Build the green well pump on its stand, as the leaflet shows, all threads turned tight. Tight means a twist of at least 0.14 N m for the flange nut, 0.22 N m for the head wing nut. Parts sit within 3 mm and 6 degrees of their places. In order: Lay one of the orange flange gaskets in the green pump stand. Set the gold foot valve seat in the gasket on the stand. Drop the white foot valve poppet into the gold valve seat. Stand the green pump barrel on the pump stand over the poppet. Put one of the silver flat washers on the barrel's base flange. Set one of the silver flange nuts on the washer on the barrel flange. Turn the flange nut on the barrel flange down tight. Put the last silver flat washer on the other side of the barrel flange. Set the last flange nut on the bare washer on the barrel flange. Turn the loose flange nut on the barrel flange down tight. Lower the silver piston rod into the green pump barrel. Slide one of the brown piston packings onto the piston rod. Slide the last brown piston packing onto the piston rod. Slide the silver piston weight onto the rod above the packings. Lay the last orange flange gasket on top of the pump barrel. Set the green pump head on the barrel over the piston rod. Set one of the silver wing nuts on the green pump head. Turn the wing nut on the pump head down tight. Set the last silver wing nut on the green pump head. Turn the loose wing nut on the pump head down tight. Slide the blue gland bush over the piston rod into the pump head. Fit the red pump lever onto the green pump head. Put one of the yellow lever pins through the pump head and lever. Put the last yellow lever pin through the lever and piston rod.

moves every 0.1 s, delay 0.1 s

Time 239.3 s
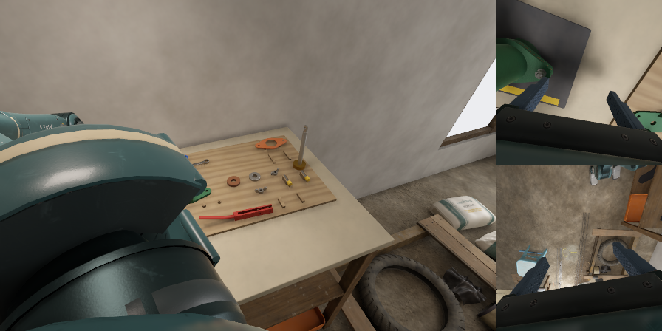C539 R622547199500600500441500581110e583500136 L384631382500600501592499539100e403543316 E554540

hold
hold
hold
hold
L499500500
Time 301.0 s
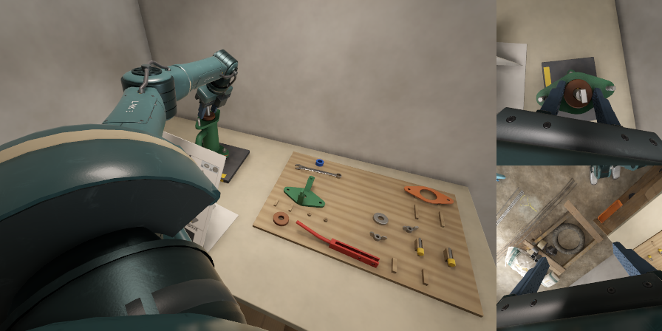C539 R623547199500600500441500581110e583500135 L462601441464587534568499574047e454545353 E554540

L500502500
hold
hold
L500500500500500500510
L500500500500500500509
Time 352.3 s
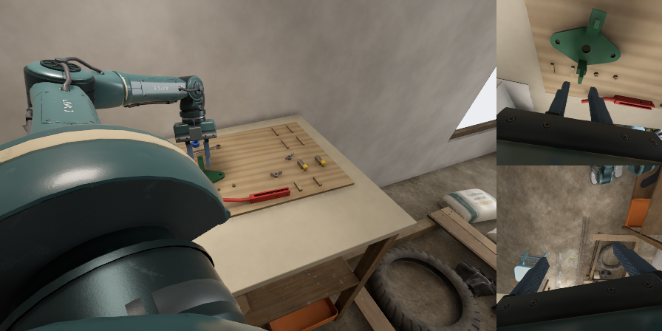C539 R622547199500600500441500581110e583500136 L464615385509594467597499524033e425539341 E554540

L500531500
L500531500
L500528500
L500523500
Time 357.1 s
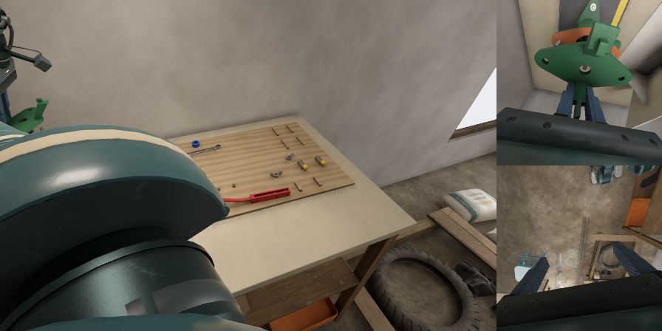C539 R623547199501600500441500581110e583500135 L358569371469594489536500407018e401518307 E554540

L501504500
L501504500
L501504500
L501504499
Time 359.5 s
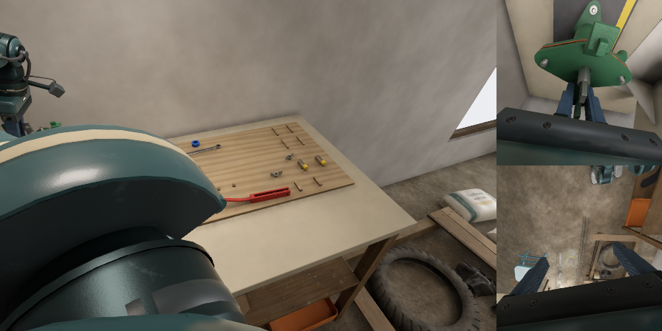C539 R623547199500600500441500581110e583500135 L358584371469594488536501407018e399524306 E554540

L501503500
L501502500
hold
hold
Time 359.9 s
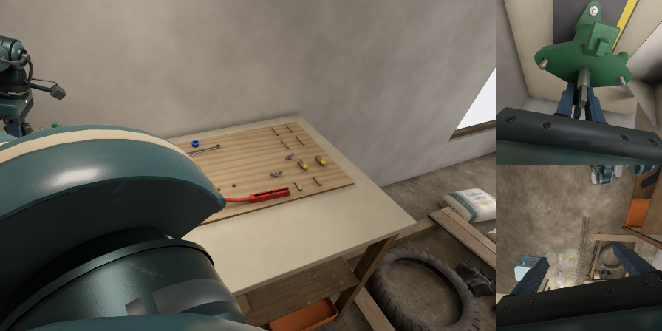C539 R622547199500600500441500581110e583500136 L358585371469594488536501407018e399525307 E554540

L500499500
hold
hold
hold
L500498500
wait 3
L500498500500500500510
L500500500500500500509
hold
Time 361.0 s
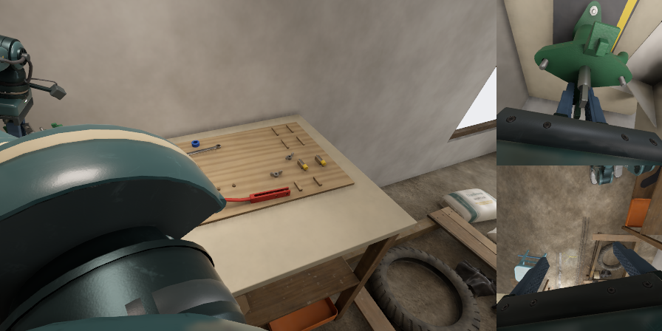C539 R622547199500600500441500581110e583500136 L358584371469594488536500407024e399525307 E554540

hold
hold
hold
L500498499
L500488500
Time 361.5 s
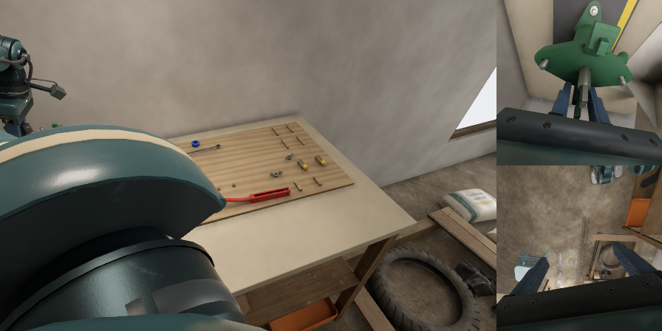C539 R622547199500600500441500581110e583500136 L358585371469594488536500407027e399525307 E554540

L501476500500500500505
L503463500
L509456501500500499500
L529465504501500498500
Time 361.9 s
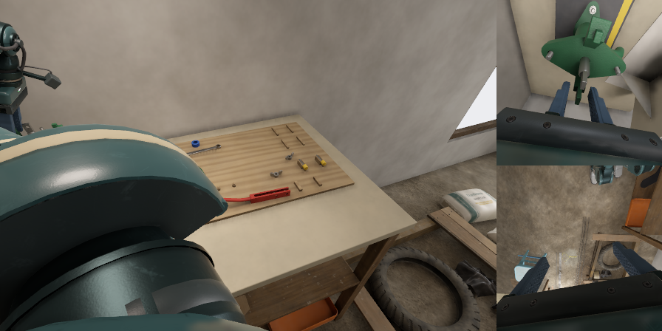C539 R622547199500600500441500581110e583500136 L359573371469594489536500407032e401519306 E554540

L549482508501500497500e501491495
L561498510501500497500e499499497
L563509510501500496500e500501501
L562517509501500496500e501503505
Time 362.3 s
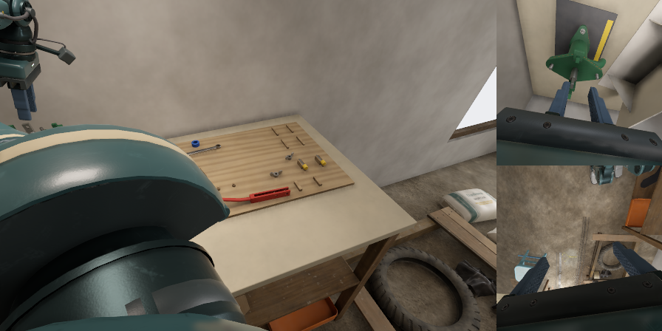C539 R622547199500600500441500581110e583500136 L379566375473596490536501407032e401516305 E554540

L562522509501500496500e502506509
L561523510501501496500e503509512
L560524510501501496500
L560524509501500496500
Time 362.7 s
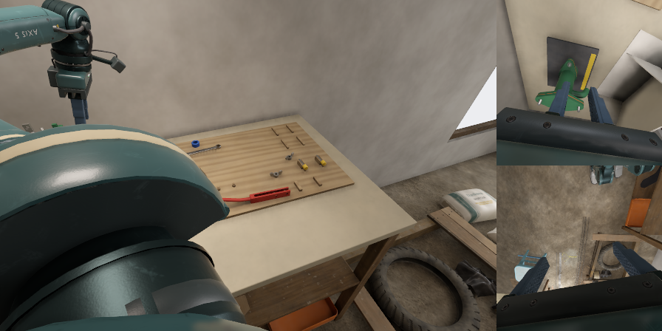C539 R622547199500600500441500581110e583500136 L405575379478597492535500406032e402519310 E554540

L559524509501500496500
L560524509501500496500
L559524509502500496500e513515526
L560524509502501496500
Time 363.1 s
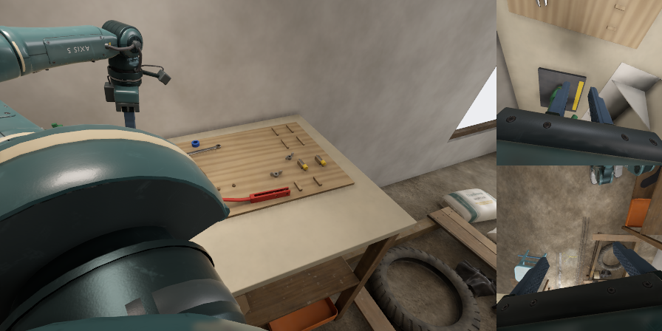C539 R622547199500600500441500581110e583500136 L429585383483598493535500406032e407523320 E554540

L560524510501501496500
L559524510501500497500
L558524509501500497500
L559524509502501496500
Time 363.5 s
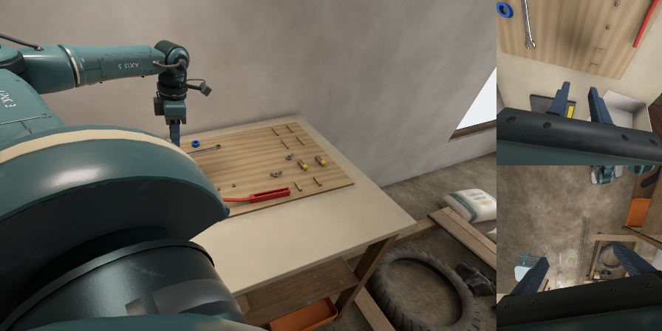C539 R622547199500600500441500581110e583500136 L454595387487599495535500406032e416531333 E554540

L560524509502501496500
L559523509501500496500
L559523509501500496500
L559524510502500497500
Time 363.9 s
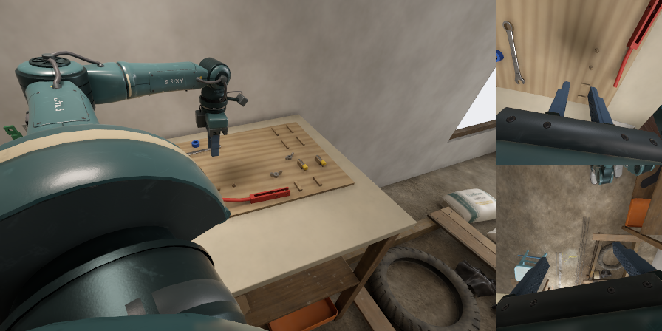C539 R622547199500600500441500581110e583500136 L479605390493600496534499406032e430541344 E554540

L559523510502501497500
L560523509502501496500e546522517
L557523509502500496500e544518512
L552521508502500497500
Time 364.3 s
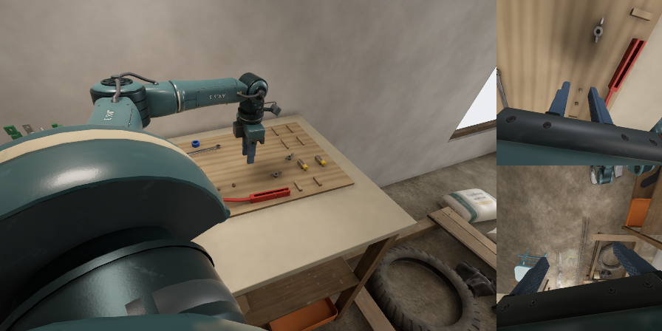C539 R622547199500600500441500581110e583500136 L504615395497600498534499406032e449551351 E554540

L545519507501501497500
L530518505
L516517503
L506511501
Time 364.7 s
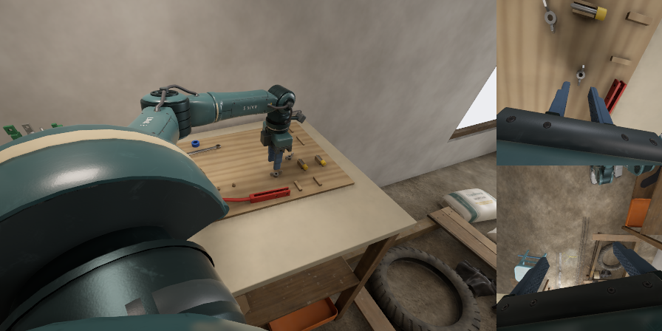C539 R622547199500600500441500581110e583500136 L520623397500600499533499406032e462556352 E554540

hold
hold
hold
L499510500
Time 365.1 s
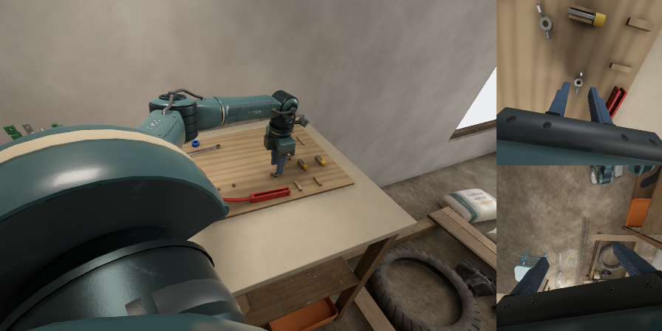C539 R622547199500600500441500581110e583500136 L522625397501600499533499406032e462556352 E554540

L499519501501500499500
L500522500
L500518500
L500511500
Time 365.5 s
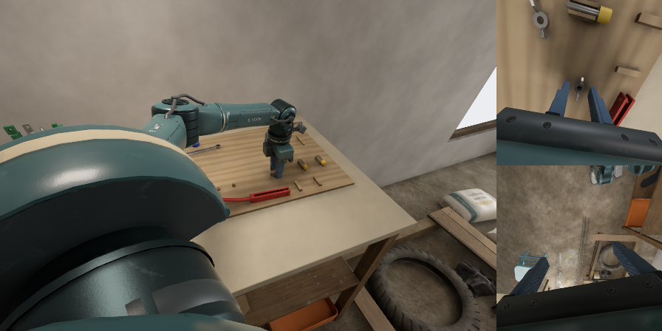C539 R622547199500600500441500581110e583500136 L521633397502600500533500406032e463559352 E554540

hold
hold
L500500500500500500478
hold
hold
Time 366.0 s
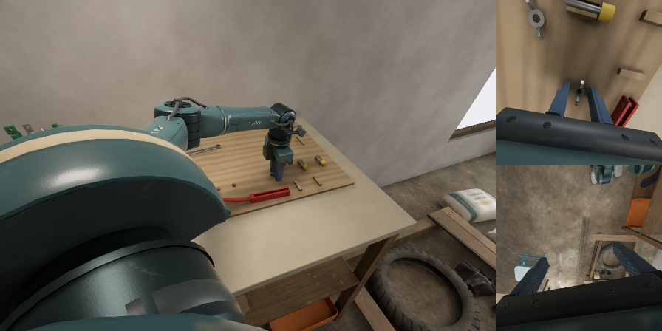C539 R622547199500600500441500581110e583500136 L521634397502600500533500406026e464560352 E554540

hold
hold
hold
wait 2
L500488500
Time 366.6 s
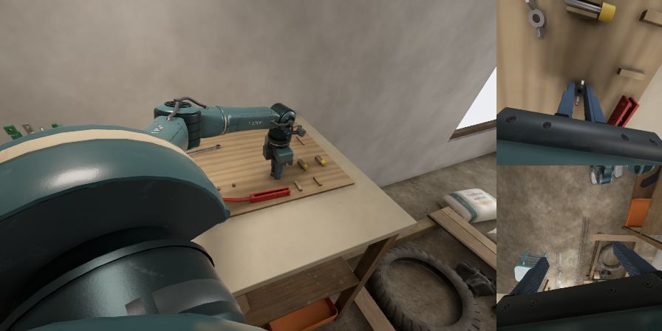C539 R622547199500600500441500581110e583500136 L521634397502600500533500406017e464560352 E554540

L497477500500499500500
L482471502500495500500
L466472504499490500500
L453472506499486500500
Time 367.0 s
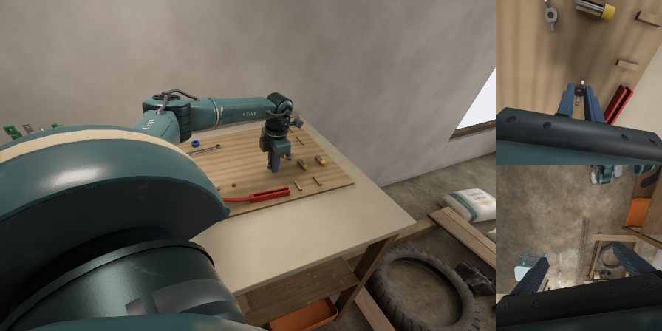C539 R622547199500600500441500581110e583500136 L514623398501600501540500408017e455555352 E554540

L448472506499484500500
L445471506500483500500
L444471506500483500500
L444472506499483500500
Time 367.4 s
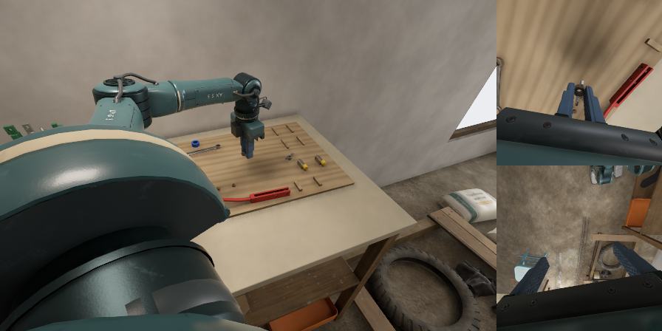C539 R622547199500600500441500581110e583500136 L492612401502600501560500420017e438546348 E554540

L444472507499483500500
L445472507500483501500
L445472506500483501500
L445471506500483500500
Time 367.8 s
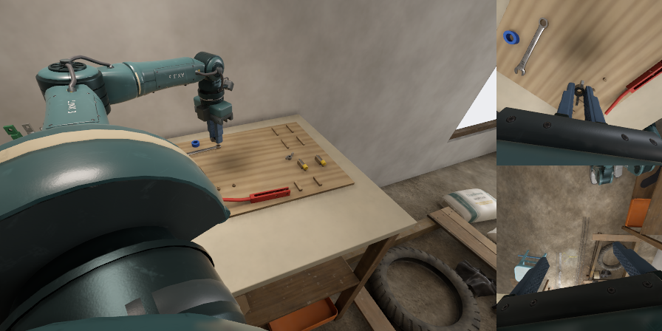C539 R622547199500600500441500581110e583500136 L469600403501600500578499437017e426538341 E554540

L445471507500483500500
L445471507500483500500
L445472507499483501500
L445472506499484501500
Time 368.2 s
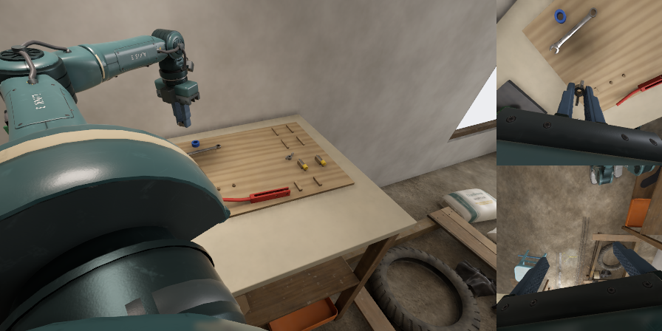C539 R622547199500600500441500581110e583500136 L445588406501600500591499459017e419532335 E554540

L446472506500484500500e493497494
L451475506500485500500e497501497
L458479505500487501500
L468484504500490501500
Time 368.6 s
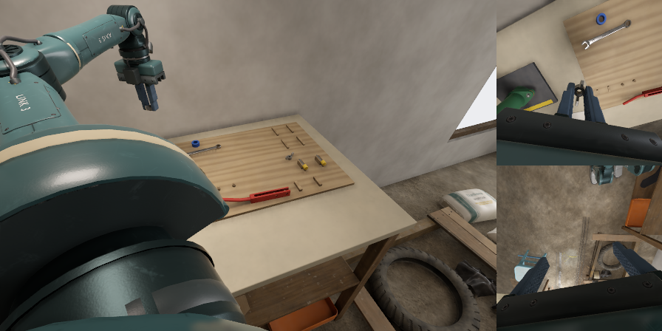C539 R623547199500600500441500581110e583500136 L425577408501600500598499479017e417532334 E554540

L478488503500493501500
L489494502
L496498501500499500500
L499500500
